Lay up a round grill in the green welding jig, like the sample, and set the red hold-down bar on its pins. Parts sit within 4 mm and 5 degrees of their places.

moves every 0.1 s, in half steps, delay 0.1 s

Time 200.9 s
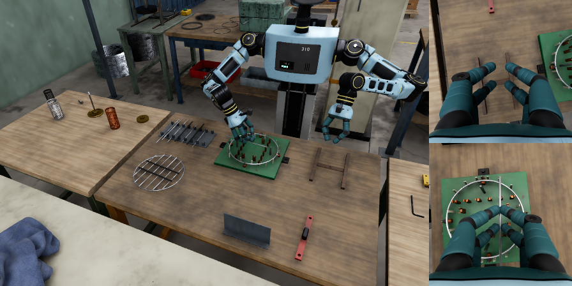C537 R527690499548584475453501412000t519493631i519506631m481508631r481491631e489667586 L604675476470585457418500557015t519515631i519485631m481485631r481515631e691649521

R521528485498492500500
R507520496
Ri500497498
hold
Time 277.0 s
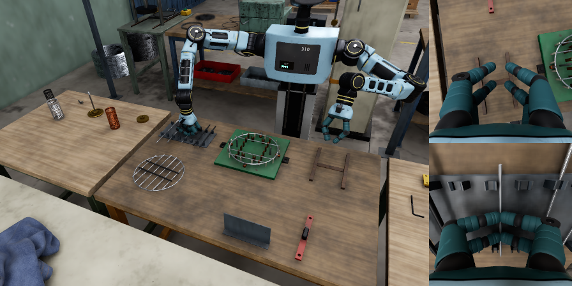C537 R458717550500600500409500542000t519495608i519506608m481506607r481494607e472616610 L604675476470585457418500557015t519515631i519485631m481485631r481515631e690650521

R502462502
R503448497
R506440490
R507444484
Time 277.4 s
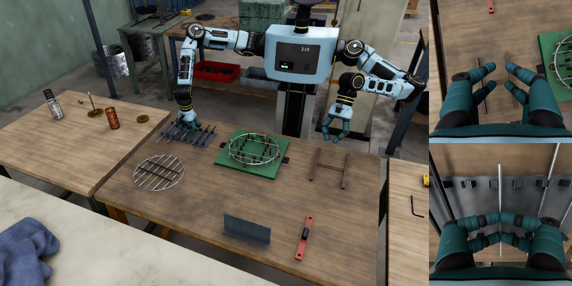C537 R458710549500600499409500542000t519495608i519506608m481506607r481495607e472615613 L604675476470585457418500557015t519515631i519485631m481485631r481515631e690650521

R507470484
R504496491
hold
R502504500
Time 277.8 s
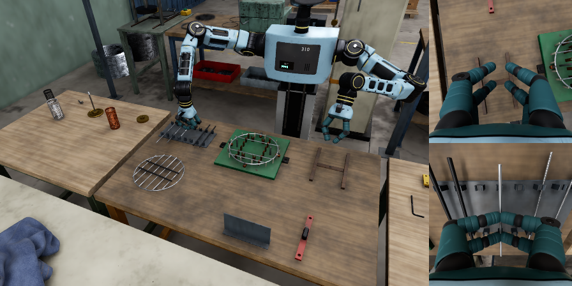C537 R458706547500600500409500542000t519495608i519506608m481506607r481495607e472613612 L604675476470585457418500557015t519515631i519485631m481485631r481515631e690650521

Rr500501500
hold
hold
R502508502
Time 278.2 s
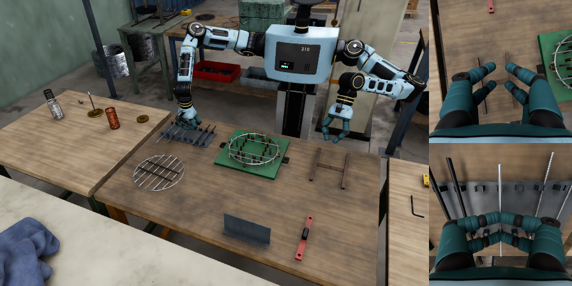C537 R459706547500600500409500542000t519495608i519506608m481506608r481495608e472613612 L604675476470585457418500557015t519515631i519485631m481485631r481515631e690650521

R504518499
R504528499
R504530501500500502500
R502526502
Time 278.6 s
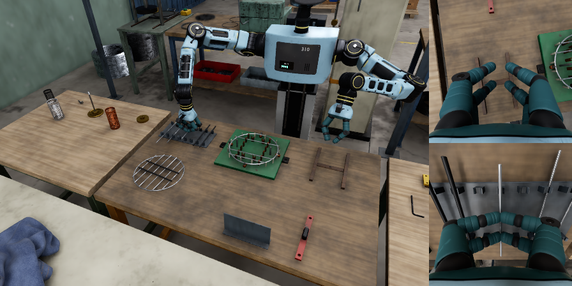C537 R459710546501600500409500542000t519495608i519506608m481506608r481495608e472613610 L604675476470585457418500557015t519515631i519485631m481485631r481515631e690650521

R502520502
hold
hold
hold
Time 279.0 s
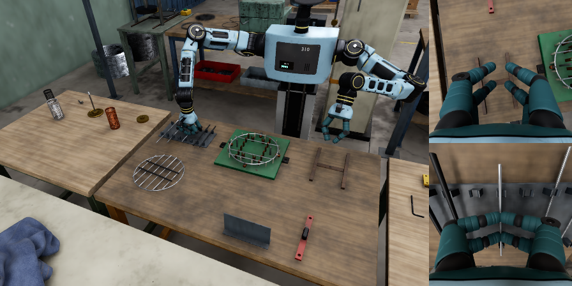C537 R459713546500600500409500542000t519495608i519506607m481506608r481495608e472614608 L604675476470585457418500557015t519515631i519485631m481485631r481515631e690650521

Rr500501499
hold
Ri500499500
Rm500499500r500501500
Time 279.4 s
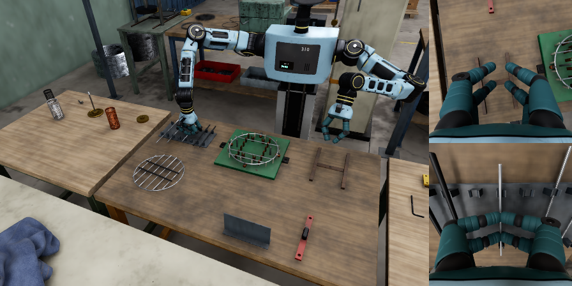C537 R459713546500600500409500542000t519495608i519506607m481506608r481495608e472614608 L603675476470585457418500557015t519515631i519485631m481485631r481515631e690650521

Rt500499500i500501500m500501500r500499500
Rt500496500i500503500m500503500r500496500
Rt500494500i500506500m500506500r500494500
Rt500492501i500507501m500507501r500492501
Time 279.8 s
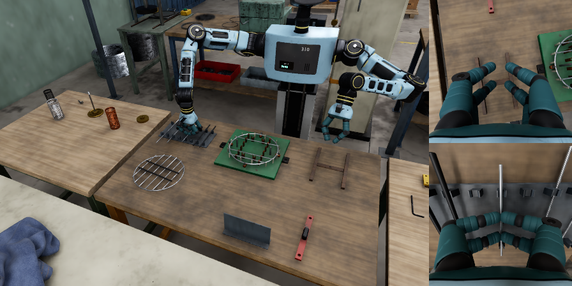C537 R459713546500600500409500542000t519492608i519508608m481508608r481493608e472614608 L604675476470585457418500557015t519515631i519485631m481485631r481515631e690650521

Ri500506501m500506501
Rt500496501r500496501
R500496502
R500482502i500501500r500498500
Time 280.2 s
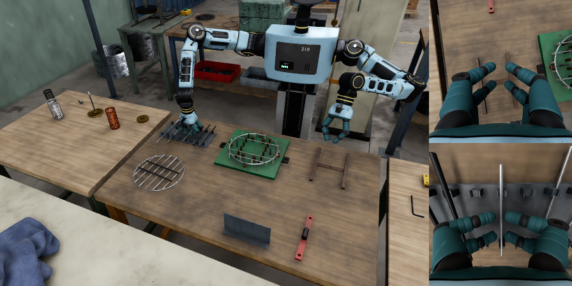C537 R459713546500600500409500542012t519485609i519514609m481514609r481486609e472614608 L604675476470585457418500557015t519515631i519485631m481485631r481515631e690650521

R500466502r500499500
R494442508
R483428514
R456434533500498500500
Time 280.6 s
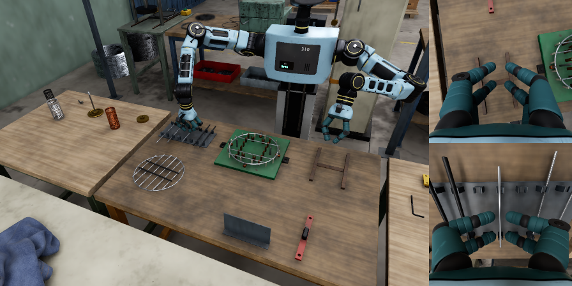C537 R458707547500600500409500542013t519485609i519515609m481515609r481485609e472613611 L604675476470585457418500557015t519515631i519485631m481485631r481515631e690650521

R433456548
R424490554
R433514548
R456528533
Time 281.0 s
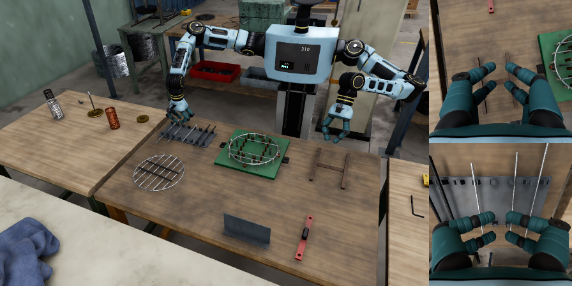C537 R447700554500600499409500541013t519485609i519515609m481515609r481485609e472614620 L604675476470585457418500557015t519515631i519485631m481485631r481515631e690650521

R479528517
R495520505
R500508502
hold
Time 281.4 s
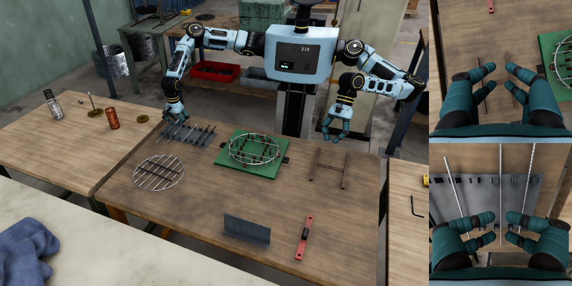C537 R443705557500600500409500541013t519485609i519515609m481515609r481485609e471617620 L604675476470585457418500557015t519515631i519485631m481485631r481515631e690650521

hold
hold
R502508502
R502520502
R501534504500500498500
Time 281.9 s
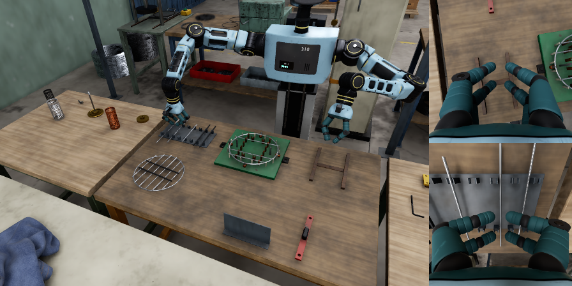C537 R443706557500600500409500541013t519485609i519515609m481515609r481485609e471617620 L604675476470585457418500557015t519515631i519485631m481485631r481515631e690650521

R501540504
R501542504
R500538502
R500530502
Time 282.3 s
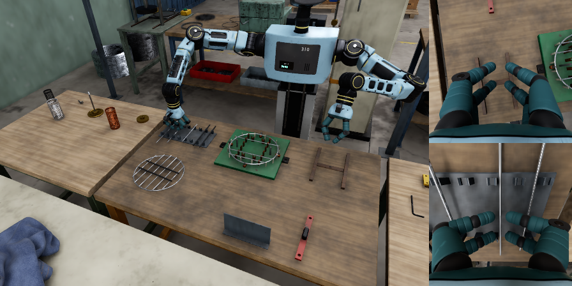C537 R443713557501600500409501541013t519485609i519515609m481515609r481485609e471618617 L603675476470585457418500557015t519515631i519485631m481485631r481515631e690650521

R502522502
R502512502
hold
hold
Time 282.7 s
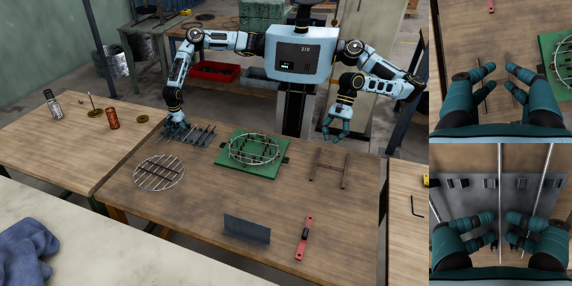C537 R443717557501600500409501541013t519485609i519515608m481514609r481485609e471619615 L604675476470585457418500557015t519515631i519485631m481485631r481515631e690650521

Ri500501501m500501501
Rr500499501
Rt500499501
Re498508502
R502502502e496522511
Re496530519
R500502502500502500500t500499501i500501501m500501501r500499501e498528519
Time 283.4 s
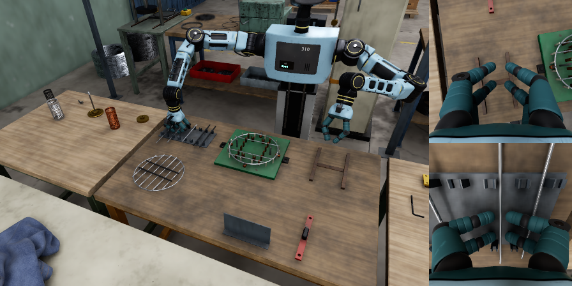C537 R443717557501600500409501541013t519485609i519515609m481515609r481485609e471621616 L604675476470585457418500557015t519515631i519485631m481485631r481515631e690650521

Re499520513
hold
Rm500502501
Ri500501501r500499501
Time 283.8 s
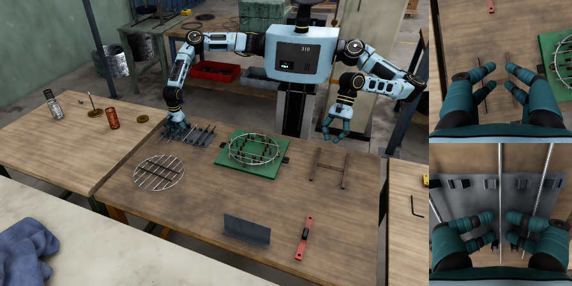C537 R443717557501600500409501542014t519485609i519515609m481515609r481485609e470625618 L604675476470585457418500557015t519515631i519485631m481485631r481515631e690650521

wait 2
Rt500505501i500496501m500496501r500504501
Rt500505500r500505500
Rt500505500i500495500m500495500r500505500
Rt500505500i500495500m500495500r500505500
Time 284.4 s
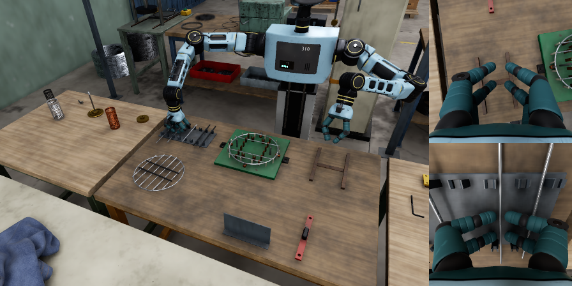C537 R443717557501600500409501542008t519488609i519513609m481513609r481488609e470625618 L604675476470585457418500557015t519515631i519485631m481485631r481515631e690650521

Rt500505500i500495500m500495500r500505500
Rt500505500i500495500m500495500r500505500
Ri500496500m500495500
Rt500500499i500499499m500499499r500501499
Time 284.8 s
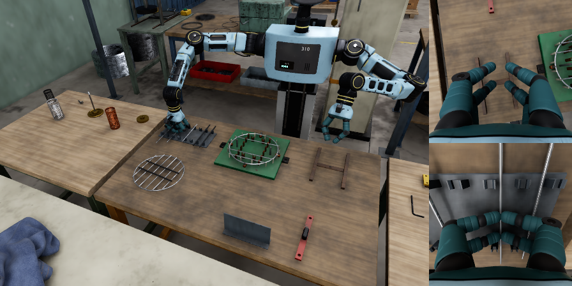C537 R443717557501600500409501542000t519495609i519507609m481507609r481494609e470625618 L604675476470585457418500557015t519515631i519485631m481485631r481515631e690650521

Rt500501498i500497497m500498497r500502497
hold
Ri500498498m500499498r500502498
Rt500501500m500499500
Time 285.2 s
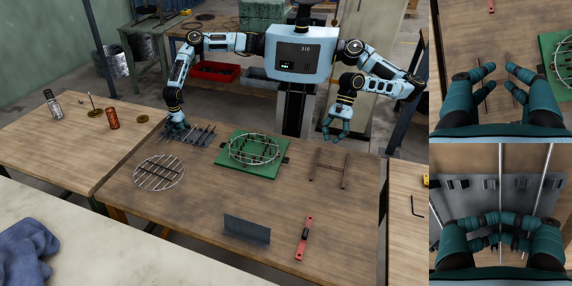C537 R443717557501600500409501542000t519495608i519506608m481506607r481494607e470625618 L604675476470585457418500557015t519515631i519485631m481485631r481515631e690650521

Ri500498499r500501500
Re501494494
Re501486487
R502498502e501482485
R501490504e502480491
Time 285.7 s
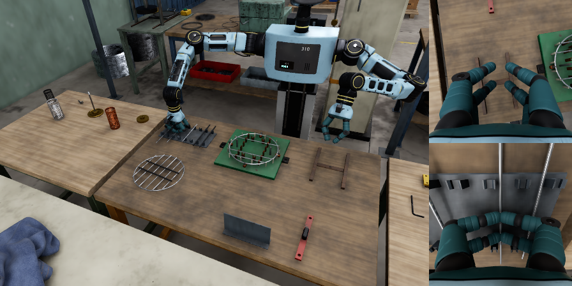C537 R443717557501600500409501542000t519495608i519506608m481506607r481495608e470624618 L604675476470585457418500557015t519515631i519485631m481485631r481515631e690650521

R501478504e502482498
R500460502498498500500e502482510
R502442502496494501500t500501499e504482528
R505424503490484502500e503500551
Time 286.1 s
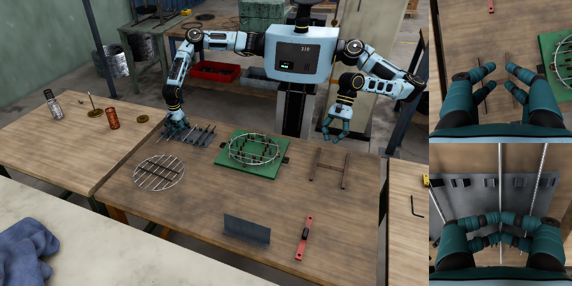C537 R442714557501600499409501542000t519495608i519506608m481506608r481494608e471621618 L603675476470585457418500557015t519515631i519485631m481485631r481515631e690650521

R510414506486474501500e507526576
R523412511482466500500
R544420515480462501500e523628591
R568444519478462501500
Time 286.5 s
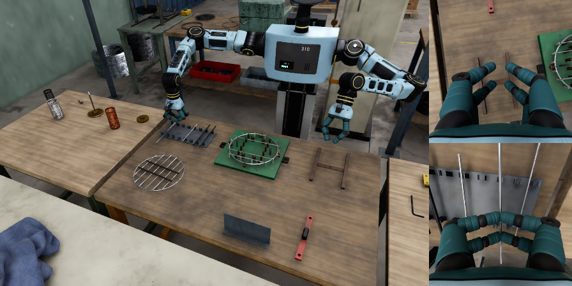C537 R444700558500600491404503529000t519495608i519506608m481506608r481495608e472626631 L604675476470585457418500557015t519515631i519485631m481485631r481515631e690650521

R583468524478462501500
R592486516480464501500
R596494499480462501500
R598500480480462501500
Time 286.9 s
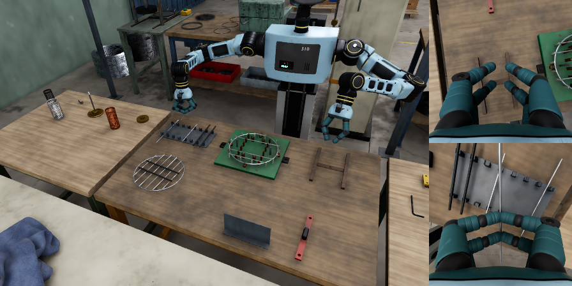C537 R457692560503597477400505505000t519495608i519506608m481506608r481495608e480651644 L603675476470585457418500557015t519515631i519485631m481485631r481515631e690650521

R595502466478462501500m500499499
R593502456478462501500
R589500451478462501500
R586500446484460502500e479478480
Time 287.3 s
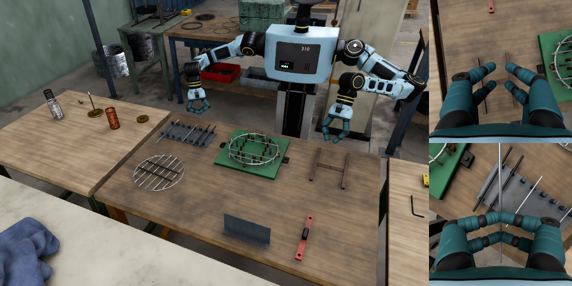C537 R474692555508594466402502481000t519495608i519506608m481506608r481495608e484657647 L604675476470585457418500557015t519515631i519485631m481485631r481515631e690650521

R584500444491462504500
R573500451499466506500
R561502460506472507500e455428445
R550502468508476506500e470466439
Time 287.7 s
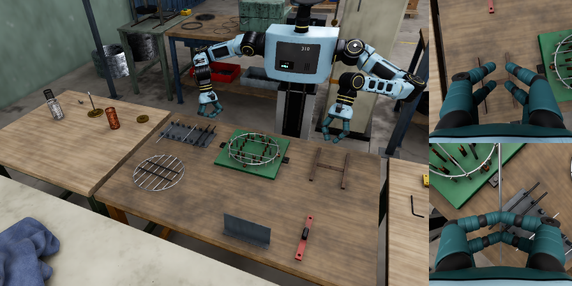C537 R489693544514592463409498459000t519495608i519506608m481506608r481495608e478650641 L604675476470585457418500557015t519515631i519485631m481485631r481515631e690650521

R553502463510474508500
R567500454513468511500
R579500443515462513500e517590369
R584500438516462515500e526570361
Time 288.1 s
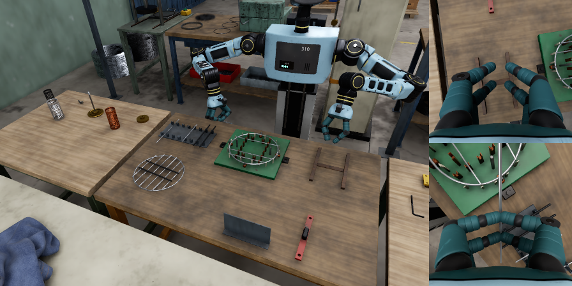C537 R499693538514595472417496445000t519495608i519506608m481506608r481495608e475653627 L604675476470585457418500557015t519515631i519485631m481485631r481515631e690650521

R585498440516462517500t500502499m500498499r500503499
R585498442516462517500e535528367
R584500444516462517500r500503498e534502371
R581502443514462515500i500497499m500497498e534480378
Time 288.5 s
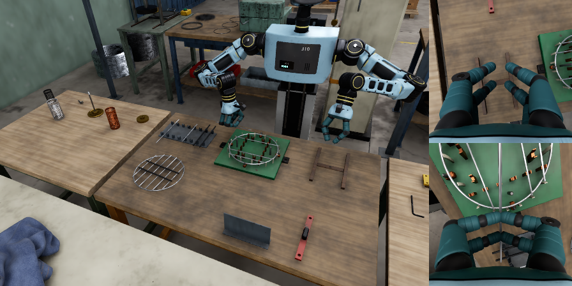C537 R513694527510598486433496426000t519495608i519506608m481506608r481494609e480663603 L604675476470585457418500557015t519515631i519485631m481485631r481515631e690650521

R579506443514464515500e536466385
R576510446513466513500e542464394
R567516454510474510500
R555522463505484505500
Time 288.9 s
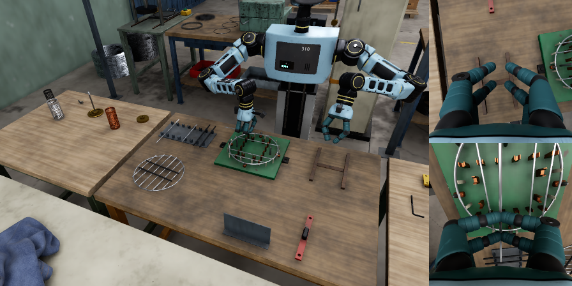C537 R528695517502600497452499412000t519495608i519506608m481506608r481494609e487659581 L604675476470585457418500557015t519515631i519485631m481485631r481515631e690650521

R536526478
R518526490
R504518499
hold
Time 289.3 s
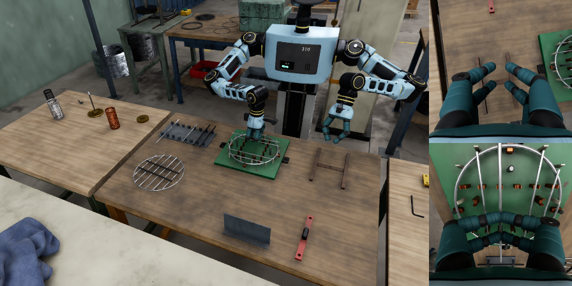C537 R535700511500600500458500409000t519495609i519506608m481506608r481494609e493659574 L604675476470585457418500557015t519515631i519485631m481485631r481515631e690650521

R498502502
hold
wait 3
R499500504
R497500505
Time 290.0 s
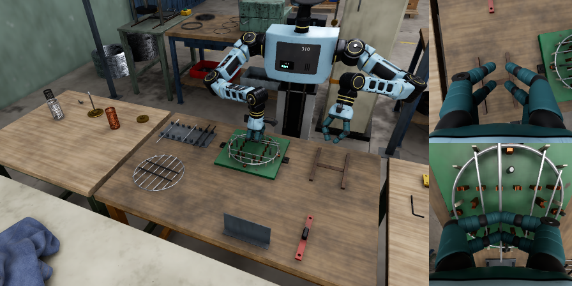C537 R535701511500600500458500409000t519495609i519506608m481506608r481494609e493659574 L604675476470585457418500557015t519515631i519485631m481485631r481515631e690650521

hold
R498498502
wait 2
R500512502500500502500
R501524504
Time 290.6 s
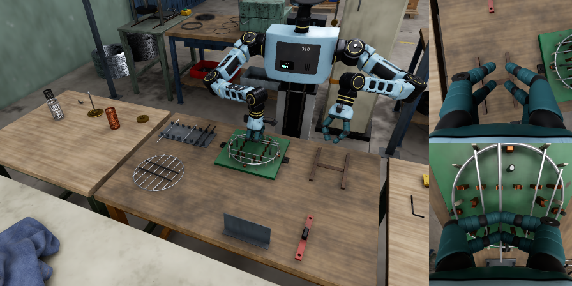C537 R535701511500600500458500409000t519495609i519506608m481506608r481494609e493659574 L604675476470585457418500557015t519515631i519485631m481485631r481515631e690650521

R501536504
R499540504500502502500
R499536504
R499528504500500502500
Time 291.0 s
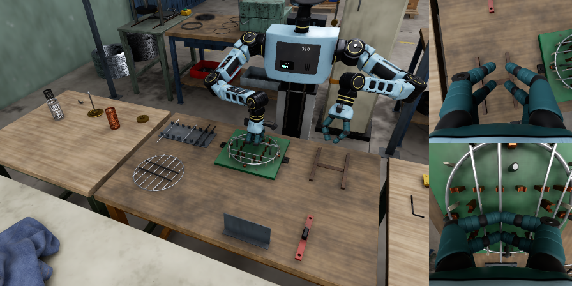C537 R535706512499600500458500409000t519495609i519506608m481506608r481494609e494661575 L604675476470585457418500557015t519515631i519485631m481485631r481515631e690650521

hold
R500506502
hold
hold
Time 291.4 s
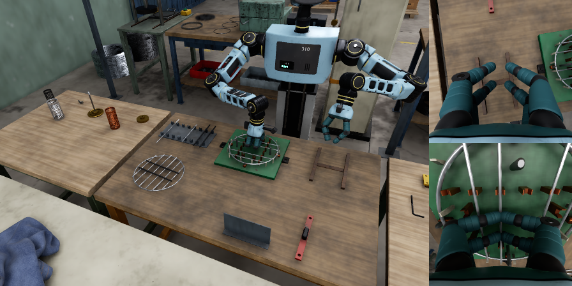C537 R535710512498600501458500409000t519495609i519506608m481506608r481494609e494662575 L604675476470585457418500557015t519515631i519485631m481485631r481515631e690650521

hold
Rt500501499i500499499m500498499r500502499
Rt500500501i500499500m500499500r500500501
Rt500498500i500502500m500502500r500498500
Rt500495500i500505500m500505500r500496500
Rt500491500i500509500m500508500r500492499
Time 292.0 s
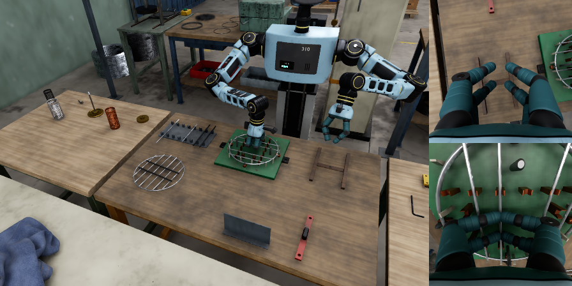C537 R535710512498600501458500409000t519494609i519506608m481507609r481493610e494662575 L604675476470585457418500557015t519515631i519485631m481485631r481515631e690650521

hold
Rr500495500
Rt500498500
R498488502
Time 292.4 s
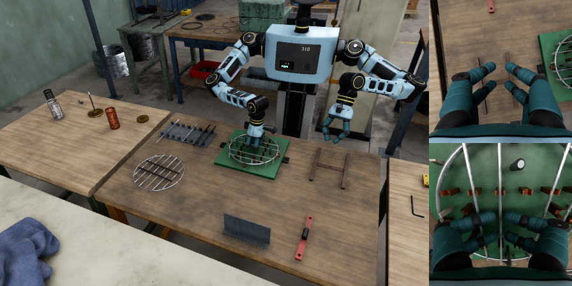C537 R535710512498600501458500409012t519486609i519514608m481514609r481486609e494662575 L604675476470585457418500557015t519515631i519485631m481485631r481515631e690650521

R498472502i500501501
R491450506500506500500
R480430513500516500500e482472500
R456426522500528500500e461458517
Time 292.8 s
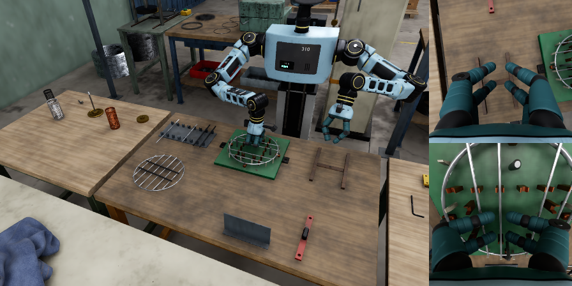C537 R535706512498600501457500410014t519485609i519515609m481515609r481485609e493661575 L604675476470585457418500557015t519515631i519485631m481485631r481515631e690650521

R428440535500538500500e447458539
R407462544500542500500
R396478548500546500500
R393490551502546500500
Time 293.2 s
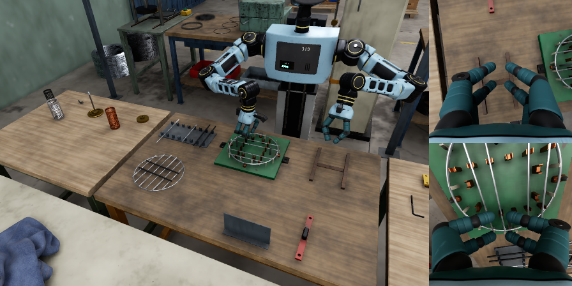C537 R522695518498600500437499422014t519485609i519515609m481515609r481485609e483654584 L604675476470585457418500557015t519515631i519485631m481485631r481515631e691650521

R391496551502546500500
R393498551500546500500
R392498549500546500500
R395498551500546500500
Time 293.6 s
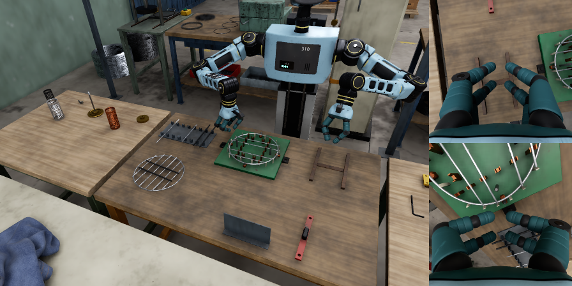C537 R505694525499600500420500440014t519485609i519515609m481515609r481485609e477652595 L604675476470585457418500557015t519515631i519485631m481485631r481515631e691650521

R395500551500544500500
R395500551500544500500
R392500549500544502500
R392498549500546502500
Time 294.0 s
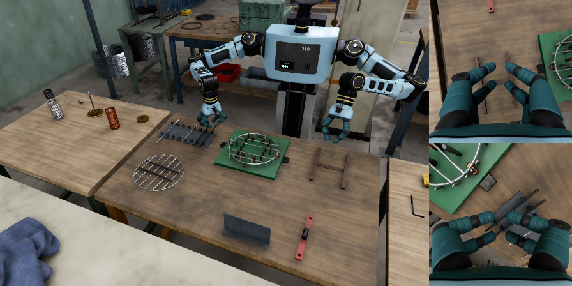C537 R485694534500600500406500465014t519485609i519515609m481515609r481485609e473648609 L604675476470585457418500557015t519515631i519485631m481485631r481515631e691650521

R395498551500546502500
R395498551500546500500
R395498551500544500500
R395498551500544502500
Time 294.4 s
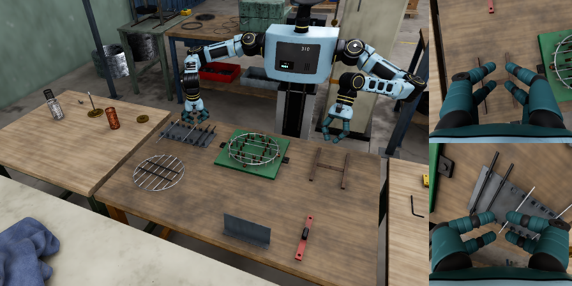C537 R466694543500600500400500493014t519485609i519515609m481515609r481485609e471643619 L604675476470585457418500557015t519515631i519485631m481485631r481515631e690650521

R394500549498544502500
R396504548498546502500
R396510548500546502500
R406524546500540502500
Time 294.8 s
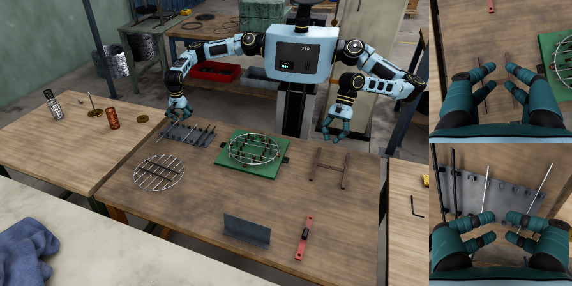C537 R446694551500600500402501521014t519485609i519515609m481515609r481485609e471640624 L604675476470585457418500557015t519515631i519485631m481485631r481515631e690650521

R419540539500532502500
R443548529500520502500
R471546517500510502500
R491534506
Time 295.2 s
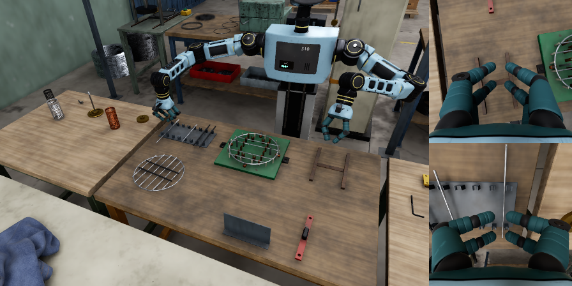C537 R431700558501600500409501542014t519485609i519515609m481515609r481485609e471641623 L603675476470585457418500557015t519515631i519485631m481485631r481515631e690650521

hold
R504506499
hold
R502500502
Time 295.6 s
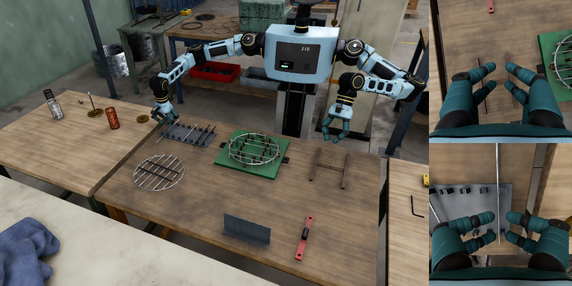C537 R429705559500600500410500543014t519485609i519515609m481515609r481485609e472642623 L603675476470585457418500557015t519515631i519485631m481485631r481515631e690650521

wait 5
R504496501
hold
R504498501
hold
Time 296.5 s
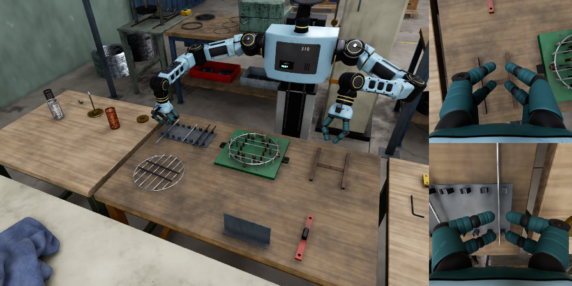C537 R430705559500600500410500543014t519485609i519515609m481515609r481485609e472642623 L603675476470585457418500557015t519515631i519485631m481485631r481515631e690650521

hold
R504508499
R503520497
R503534495
R503540493
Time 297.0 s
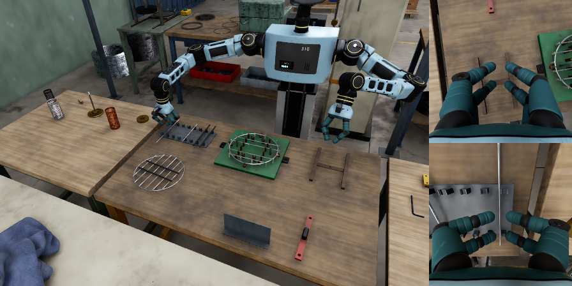C537 R430707558500600500410500543014t519485609i519515609m481515609r481485609e472643622 L604675476470585457418500557015t519515631i519485631m481485631r481515631e690650521

R503542495
R503540497
R502532502
R502522502
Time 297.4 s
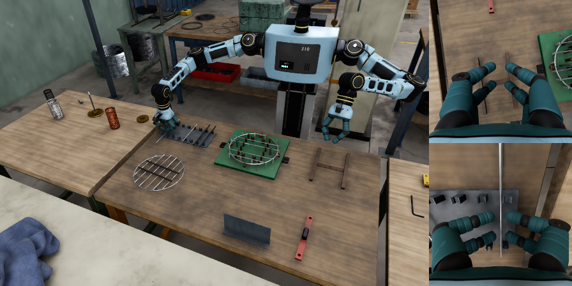C537 R430714557500600500410500543014t519485609i519515609m481515609r481485609e472646620 L603675476470585457418500557015t519515631i519485631m481485631r481515631e690650521

R500512502
hold
hold
hold
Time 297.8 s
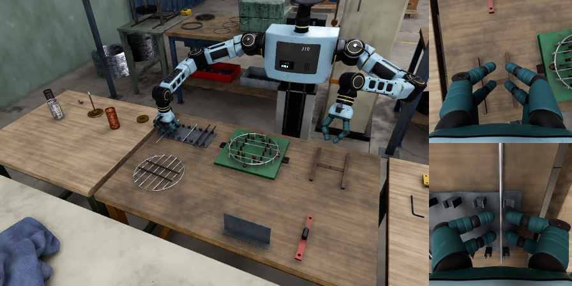C537 R430717557500600500410500543014t519485609i519515609m481515609r481485609e472647620 L604675476470585457418500557015t519515631i519485631m481485631r481515631e690650521

hold
Rt500505500i500495500m500495500r500505500
hold
hold
Rt500504501i500496501m500496501r500504501
